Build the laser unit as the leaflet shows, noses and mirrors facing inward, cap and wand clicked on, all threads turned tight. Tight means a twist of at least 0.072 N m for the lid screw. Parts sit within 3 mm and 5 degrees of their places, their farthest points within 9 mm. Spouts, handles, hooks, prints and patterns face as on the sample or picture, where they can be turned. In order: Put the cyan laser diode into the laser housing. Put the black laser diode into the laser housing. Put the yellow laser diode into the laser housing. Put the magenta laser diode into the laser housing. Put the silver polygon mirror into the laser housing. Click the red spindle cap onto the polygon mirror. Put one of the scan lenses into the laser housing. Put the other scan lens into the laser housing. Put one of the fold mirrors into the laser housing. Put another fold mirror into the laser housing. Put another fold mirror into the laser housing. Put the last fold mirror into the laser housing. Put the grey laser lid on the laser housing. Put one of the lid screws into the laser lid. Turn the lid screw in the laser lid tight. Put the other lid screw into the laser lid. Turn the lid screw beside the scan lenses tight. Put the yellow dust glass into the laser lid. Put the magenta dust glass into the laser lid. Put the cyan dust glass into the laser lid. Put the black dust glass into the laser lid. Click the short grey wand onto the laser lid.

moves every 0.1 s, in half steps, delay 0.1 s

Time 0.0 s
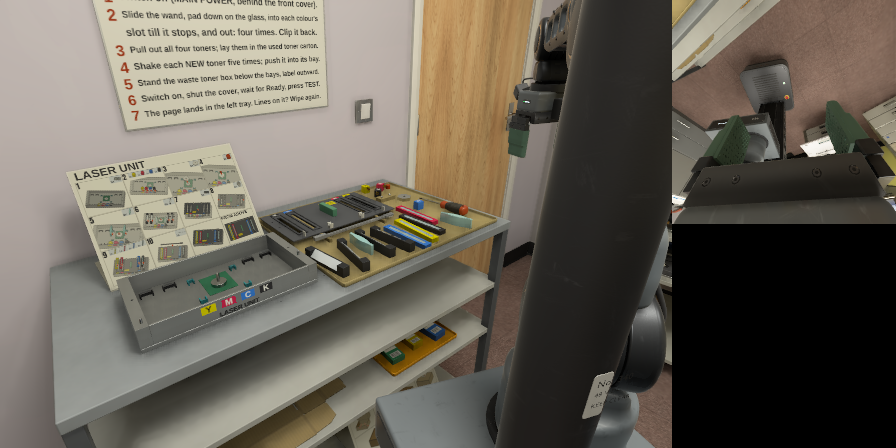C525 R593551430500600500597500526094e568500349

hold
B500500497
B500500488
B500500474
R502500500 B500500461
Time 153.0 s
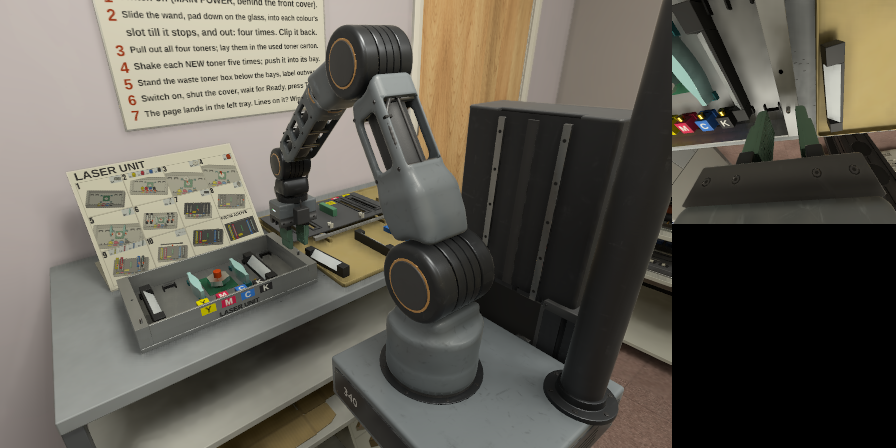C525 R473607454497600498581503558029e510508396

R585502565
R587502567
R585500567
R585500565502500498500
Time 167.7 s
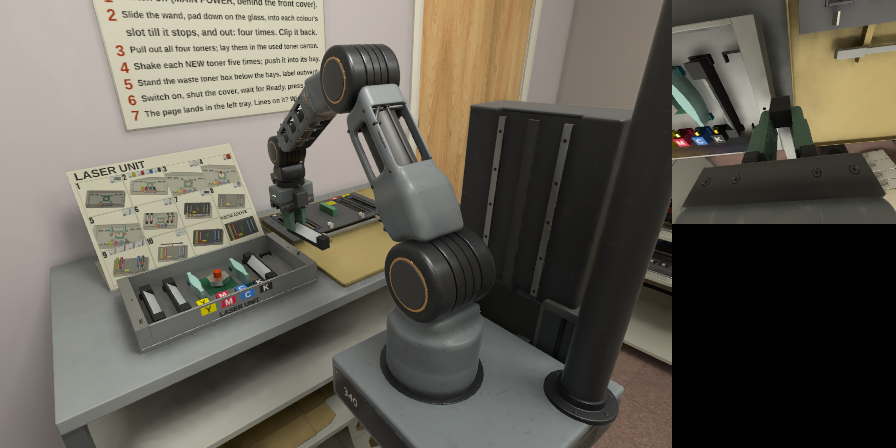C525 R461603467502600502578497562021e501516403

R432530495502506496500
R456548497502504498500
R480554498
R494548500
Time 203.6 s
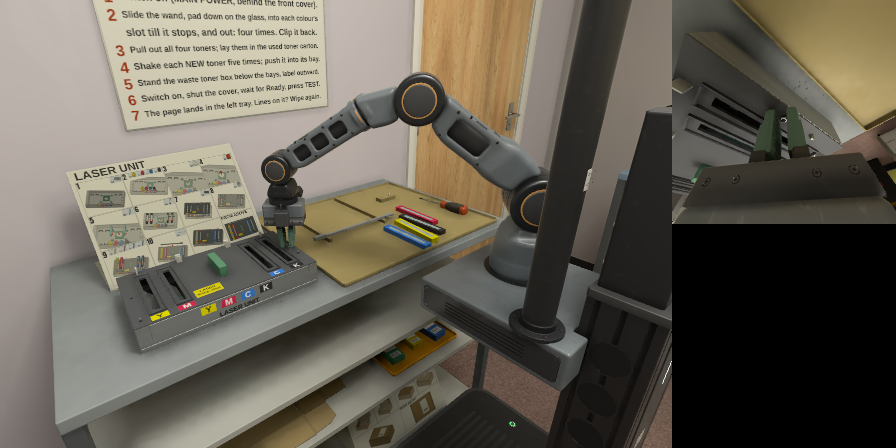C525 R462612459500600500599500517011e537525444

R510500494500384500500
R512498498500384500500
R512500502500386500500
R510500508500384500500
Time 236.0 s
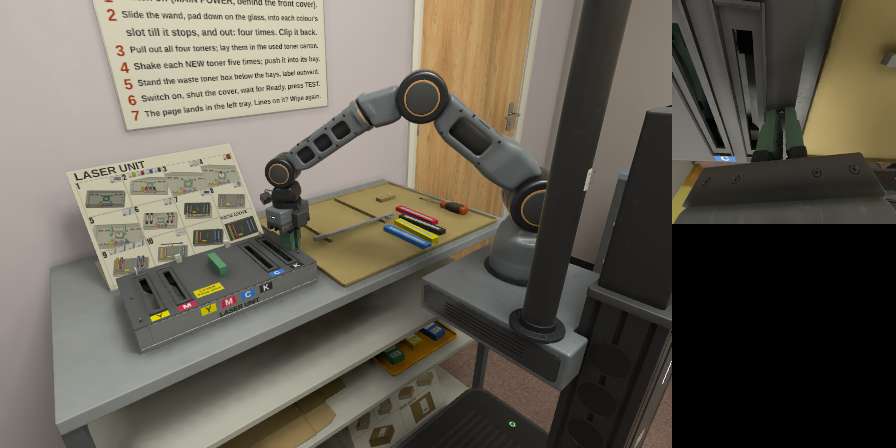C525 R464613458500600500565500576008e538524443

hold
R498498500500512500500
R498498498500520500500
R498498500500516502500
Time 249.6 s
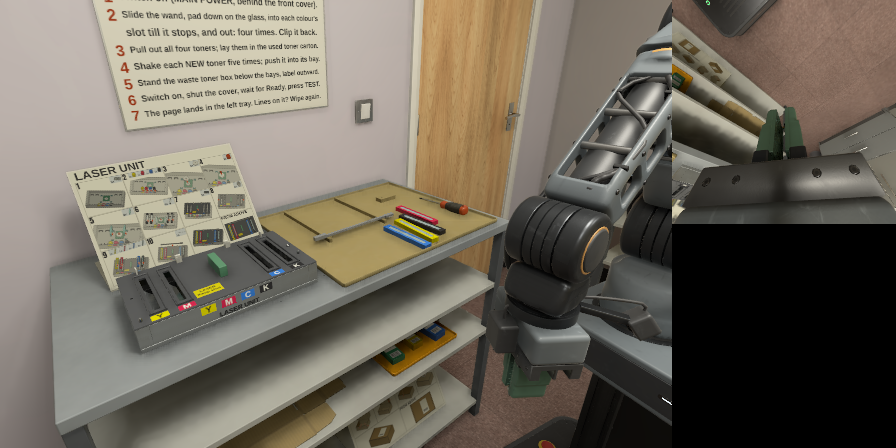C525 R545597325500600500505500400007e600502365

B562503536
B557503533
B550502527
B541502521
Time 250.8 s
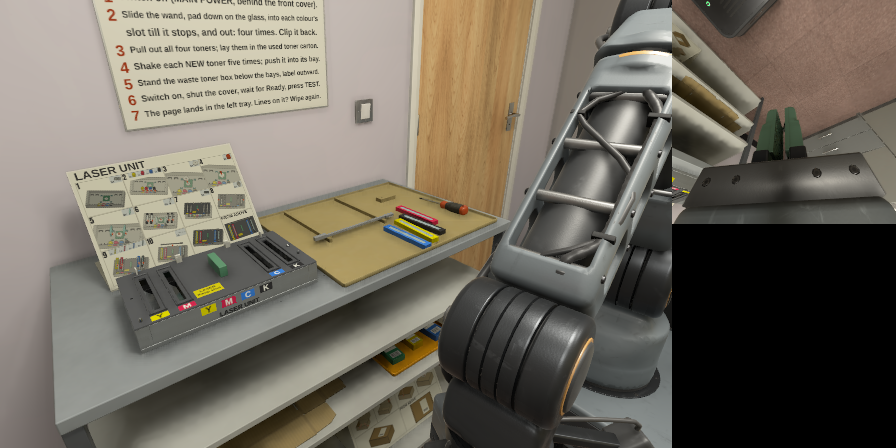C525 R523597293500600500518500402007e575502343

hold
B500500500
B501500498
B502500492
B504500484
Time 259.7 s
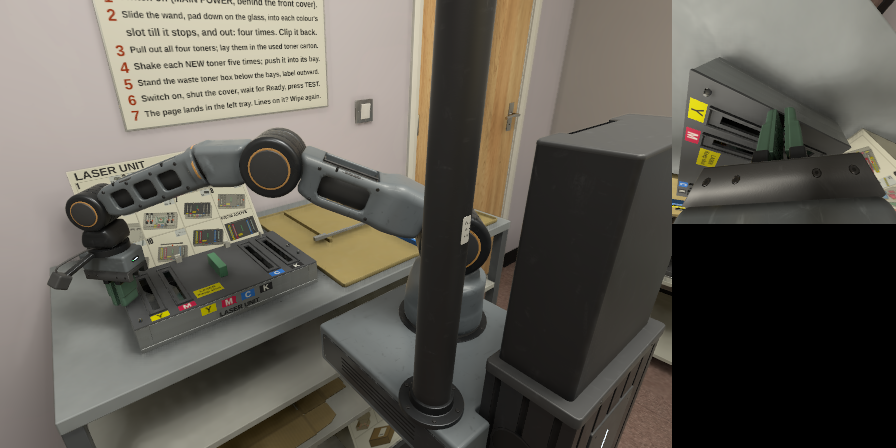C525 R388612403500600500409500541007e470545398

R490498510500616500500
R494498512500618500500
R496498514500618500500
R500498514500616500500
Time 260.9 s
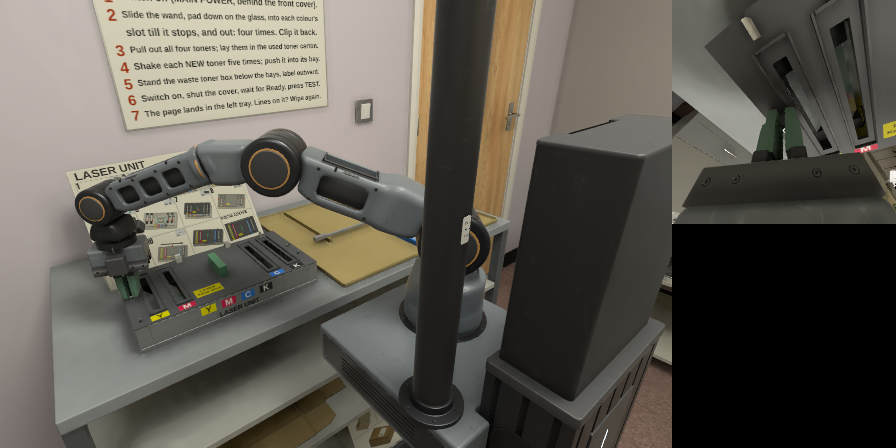C525 R389612410499600500600501507008e471543401

R512498496498616500500
R510498494498616500500
R510498492498618500500
R506498490500616502500
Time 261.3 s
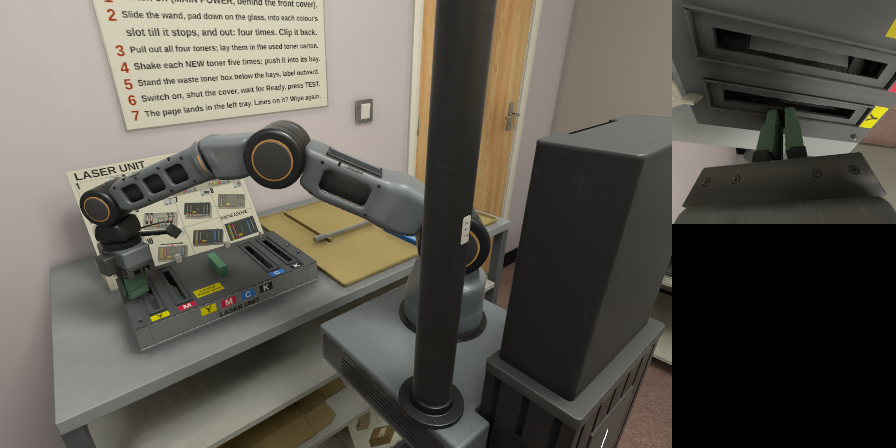C525 R391612409500600500569500428008e473540400

R504498488500608502500
R502498492500570502500
R500498498500524502500
hold
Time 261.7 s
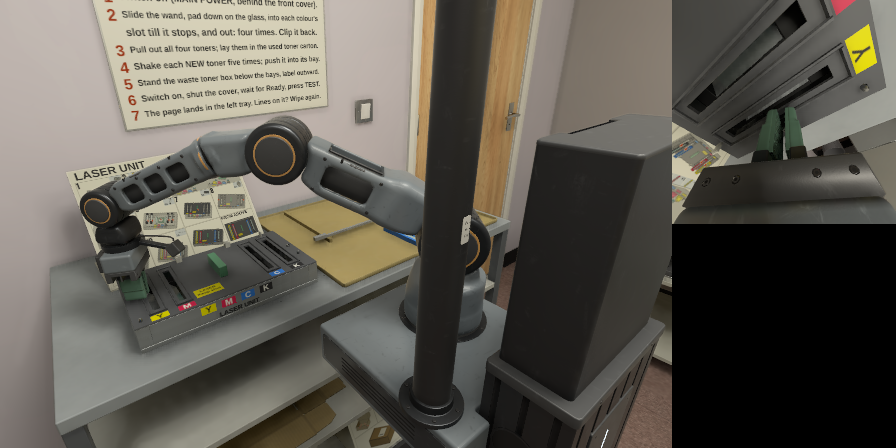C525 R392612407500600500514500401008e473539399

hold
R500498500500500500510
R500498500500500500504
R498498500500492502500
R498498506500452502500
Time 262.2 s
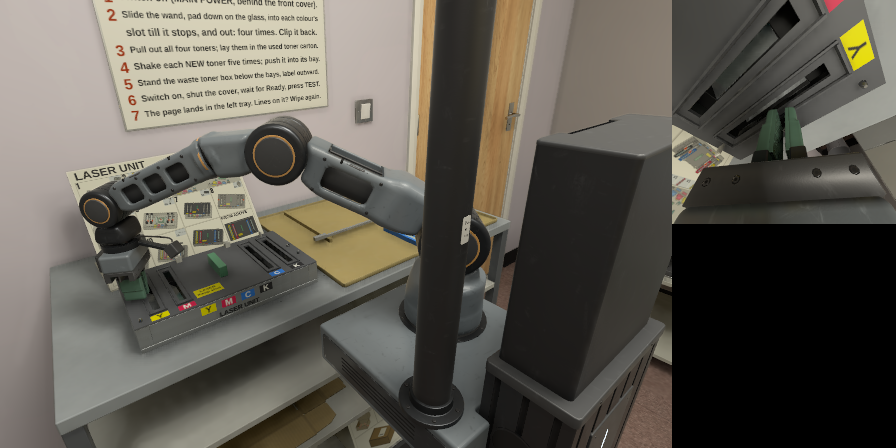C525 R392612407500600500514500401008e473539399

R496498510500410500500
R494500512500390500500
R492500510500386500500
R490500508500386500500
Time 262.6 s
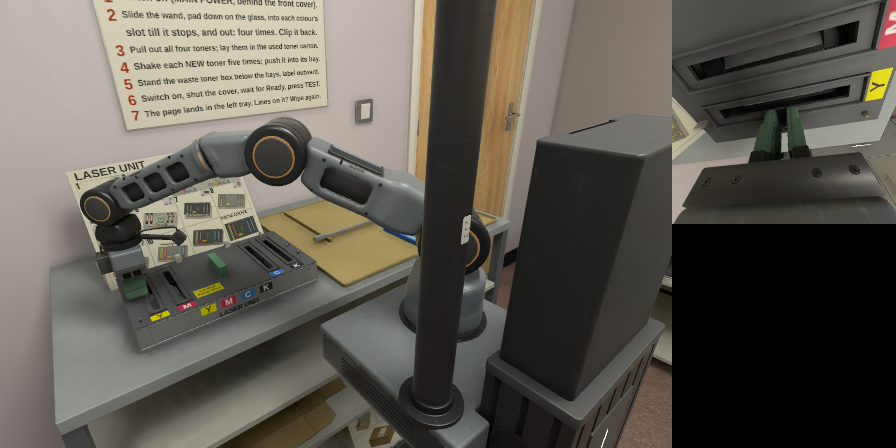C525 R391612409499600500572500431012e472540400

R488500506500386500500
R488500502500386500500
R488500500500384500500
R488500498500386500500
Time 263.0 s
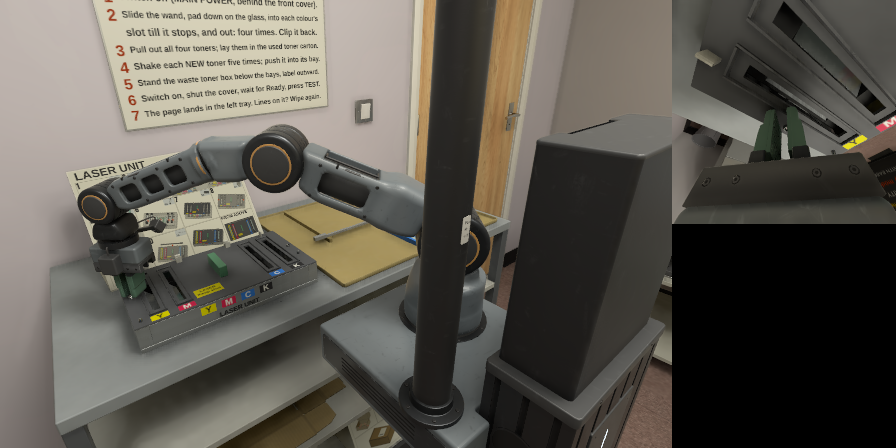C525 R388611410499600500600501510012e471544401

R488500494500386500500
R490500490502384500500
R492500490502384500500
R494500488500386500500
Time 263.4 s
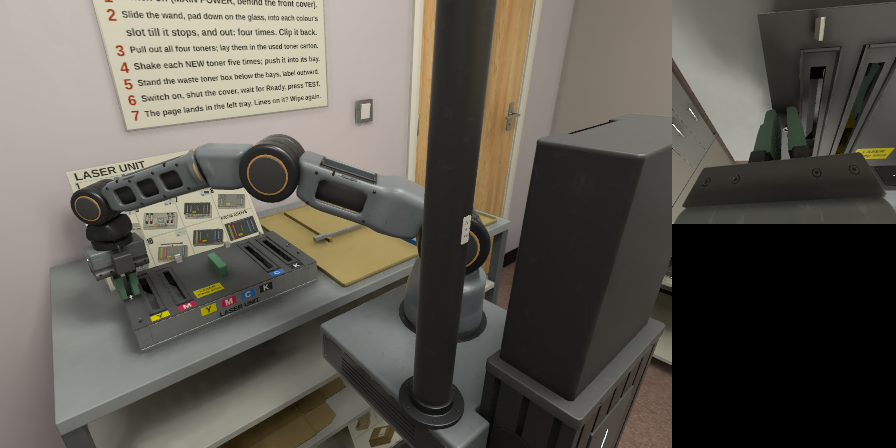C525 R386611408499600500557500582012e469547400

R496502486500384500500
R500504486500386500500
R504502488500386500500
R506502488500384500500
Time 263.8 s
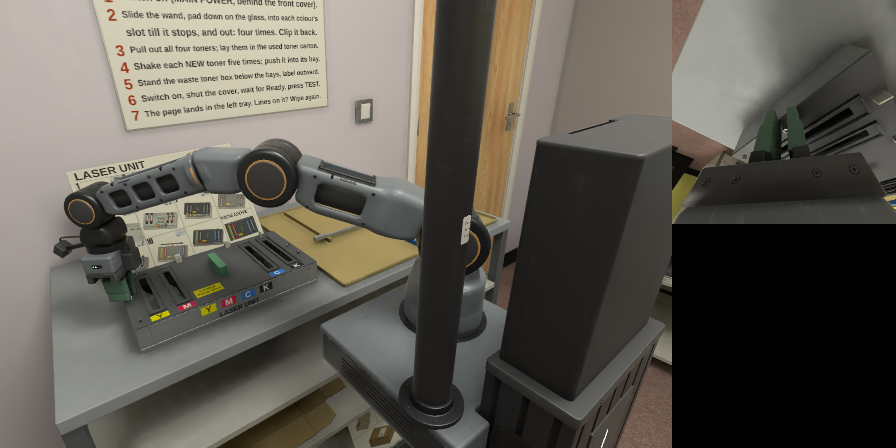C525 R385612406499600499474500597012e469547399

R508502490500386500500
R510502492502386500500
R512500494502386500500
R514500496500386500500
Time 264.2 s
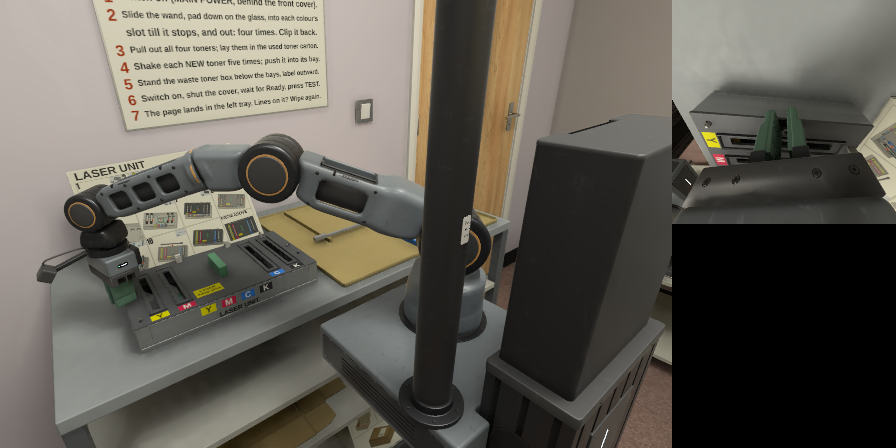C525 R387612404499600500410499543012e470544398

R514500500500386500500
R514498502500388500500
R512500504500392500489
R508500506500434500500
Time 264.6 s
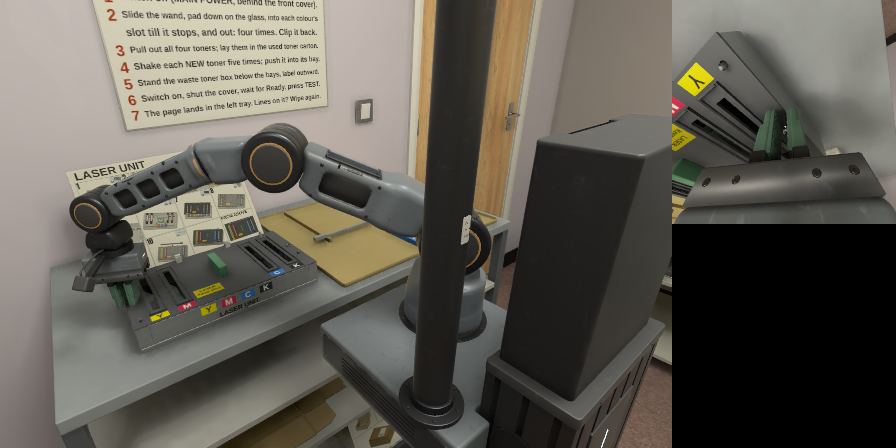C525 R390612403499600500408499460012e472540398

R504500502500476498500
hold
hold
hold
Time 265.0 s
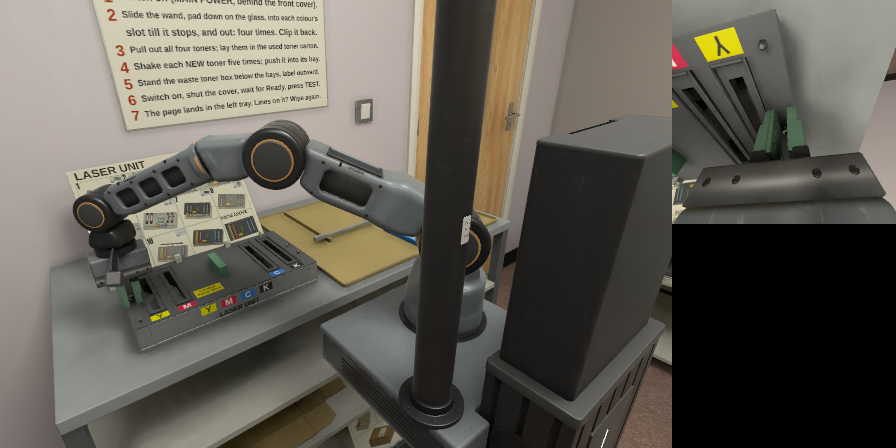C525 R391613404500600499418500443011e472540398

hold
hold
R498500500500508502500
R494500498500550502500
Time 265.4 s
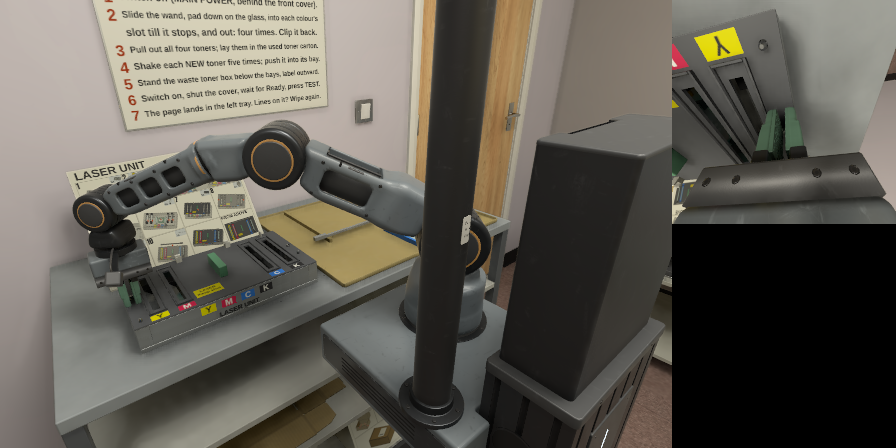C525 R391613404500600500417500444008e472540398

R490500496500594500500
R486500498500612500500
R486500502500616500500
R486500504500618500500
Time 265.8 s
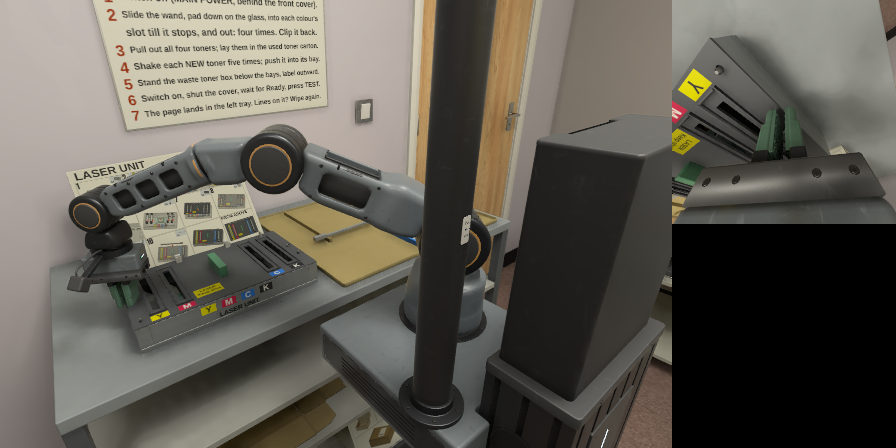C525 R389613403500600500400500509008e471544398

R488500508500616500500
R490500510500618500500
R492500512500618500500
R494500514500618500500
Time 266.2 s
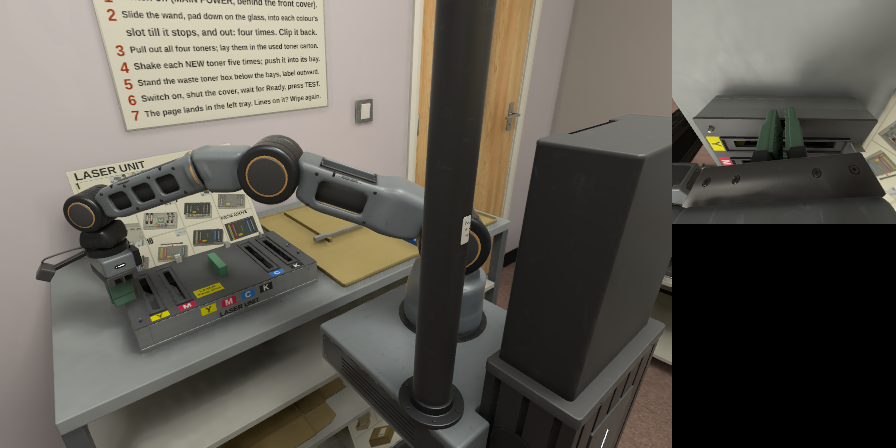C525 R386613405500600499444500583008e469547399

R496500514500618500500
R500500514502618500500
R504500514502616500500
R506500514500618500500
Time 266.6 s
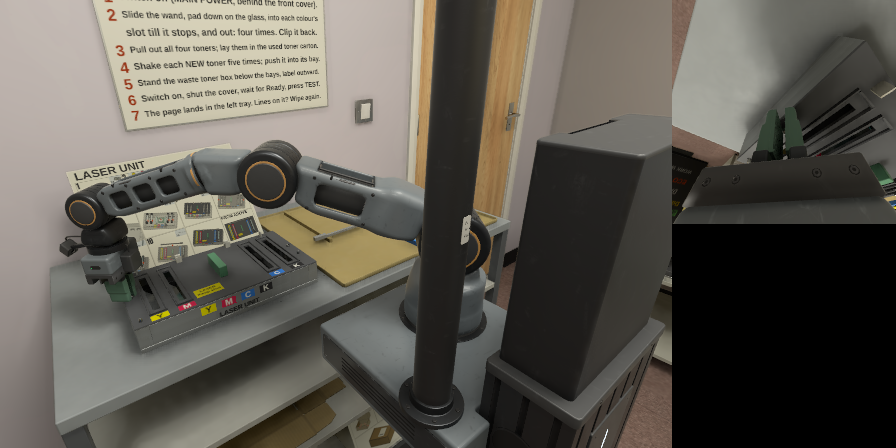C525 R386613407500600500528500596008e469548400

R508500512500610500500
R506500508500568500500
R502500502500524500500
hold
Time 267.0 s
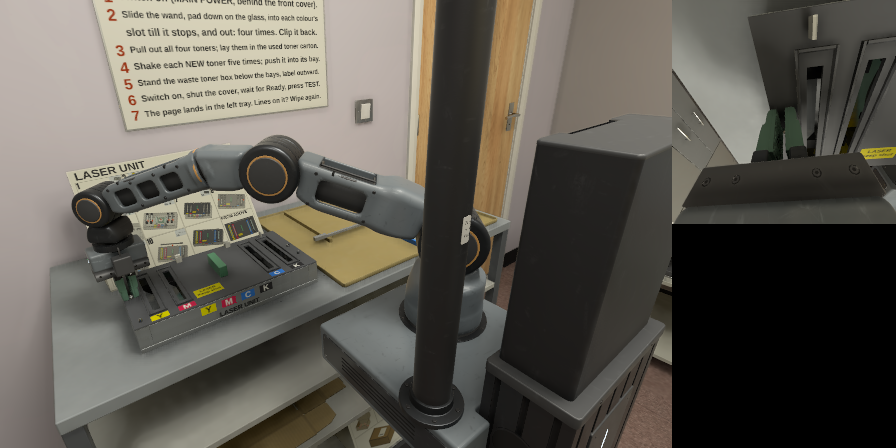C525 R387613409500600499579501561008e470547401

hold
R500500500500498500510
R500500500500500500504
R498500500500492500500
R494498498500450500500
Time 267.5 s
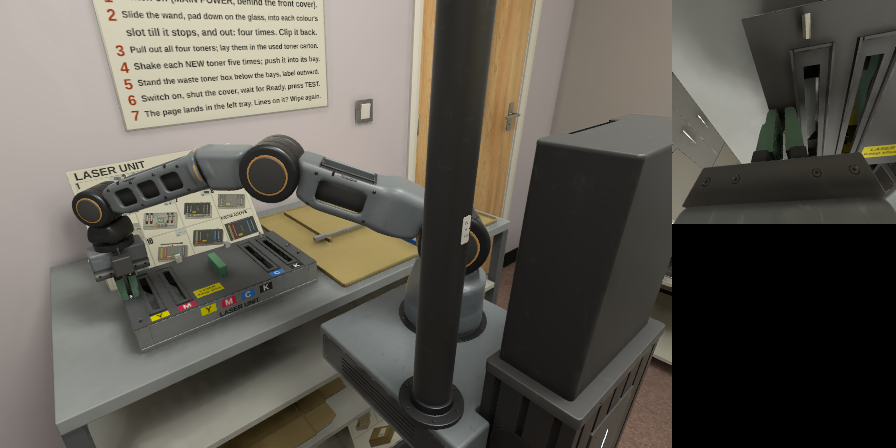C525 R387613409500600499579501561013e469547401

R490498496500406500500
R490500488502388500500
R494500484500384500500
R500500482500384500500
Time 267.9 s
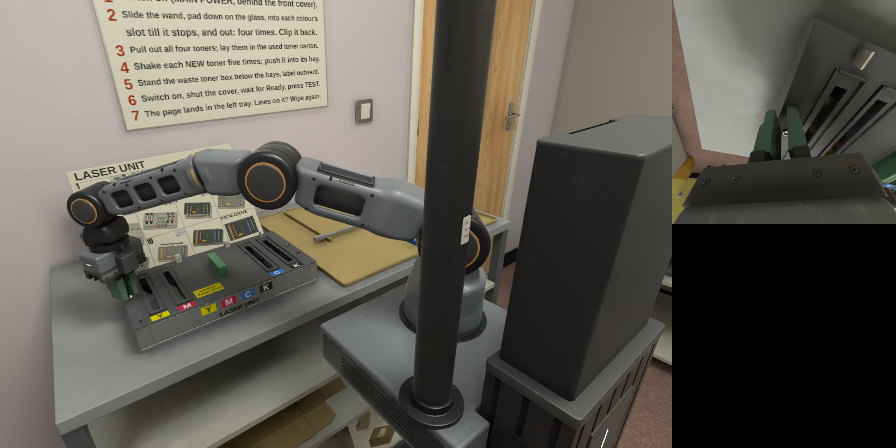C525 R385613407500600500524500597012e468550400

R504500484500382500500
R506500486500382500500
R508500486500382500500
R512498488500382500500
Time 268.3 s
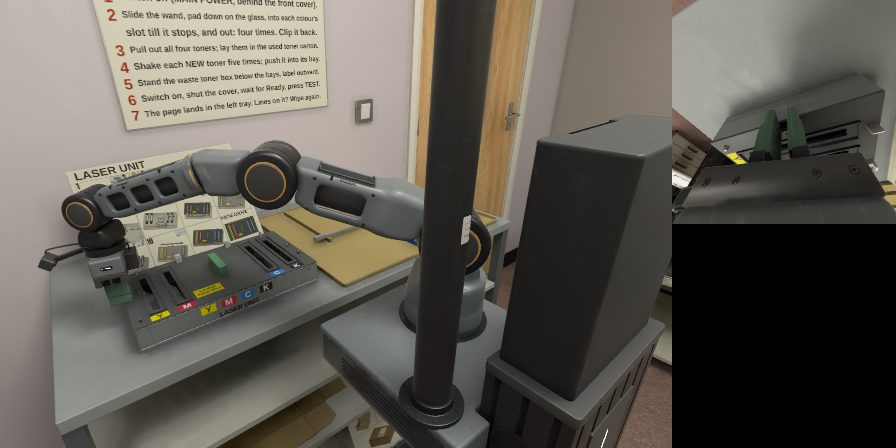C525 R385613404500600500439500579012e469547398

R516498492500384500500
R516500496500382500500
R516500498500384500500
R514500504500382500500
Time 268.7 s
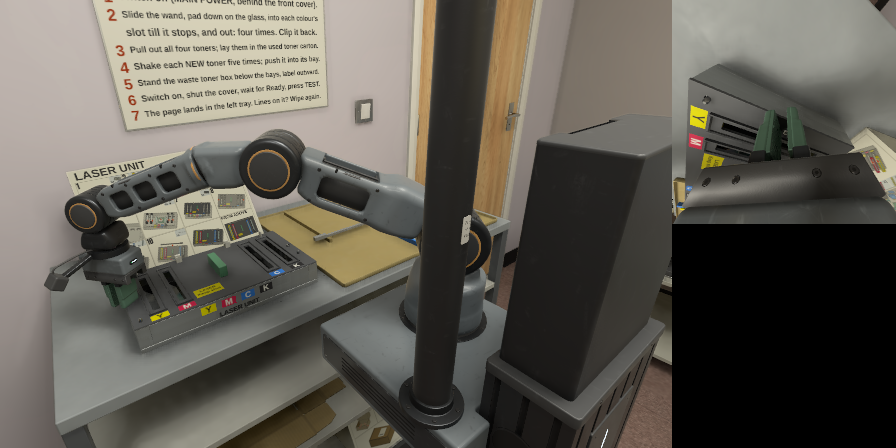C525 R389613403500600500400500504012e471542398

R514500510500388500488
R508498508500430500500
hold
R500500502
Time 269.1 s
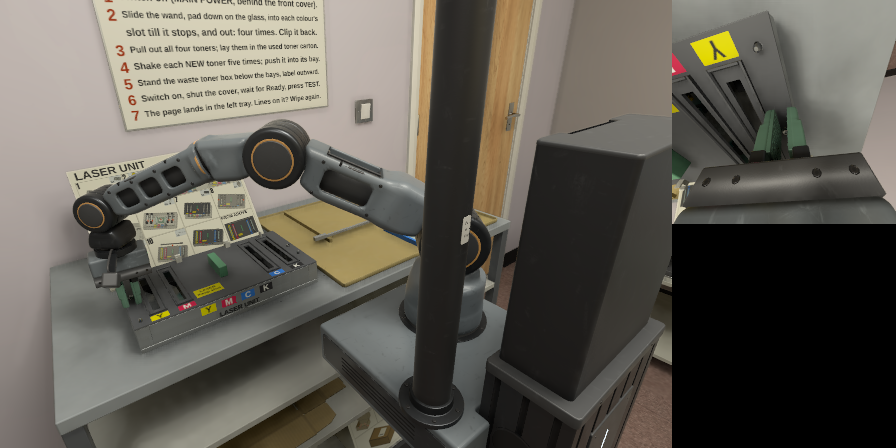C525 R391612404500600500418499443012e472540398

R500500500500500500500
hold
R498500500500508500500
R494500498500548500500
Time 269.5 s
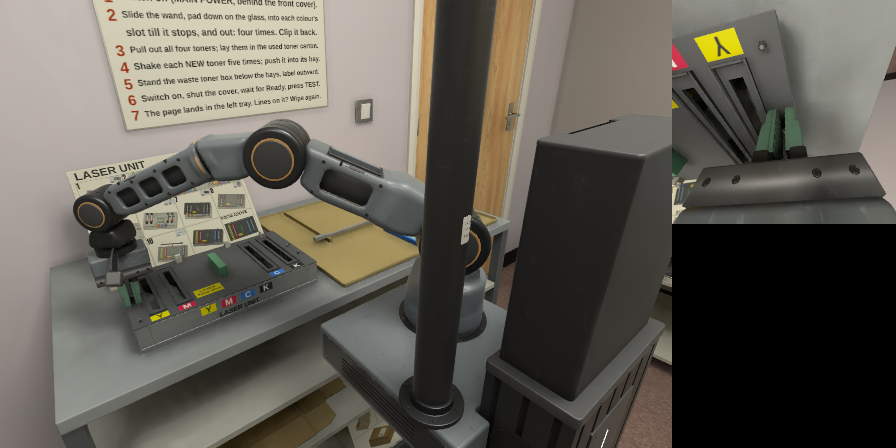C525 R391612404500600500417499444008e472540398

R490500498500592500500
R486500500500612500500
R486500502500618500500
R486500504500618500500
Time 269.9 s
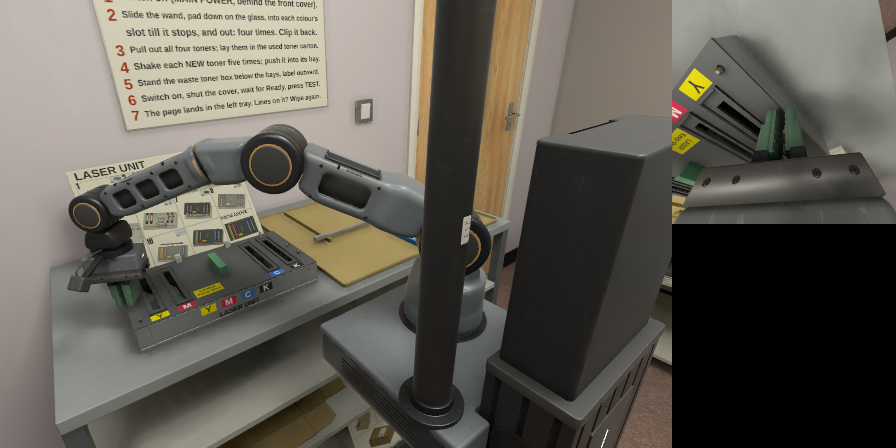C525 R389612403500600499400500508008e471543398

R488500508500616500500
R490500510500616500500
R492500512500618500500
R494500514502620500500
